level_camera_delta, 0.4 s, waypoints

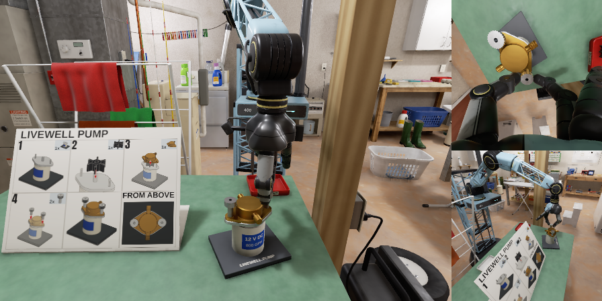R 90 281 489, 0 100 0, 31 0 95, 24, tips 0 -24 176, 30 122 160, 0 23 178, -30 124 157. Base. Camera 1316, 0 36 93, 100 1 0

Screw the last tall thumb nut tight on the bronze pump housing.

R500500500500582500483t500507497i500489509m500487495r500488510 B500500500
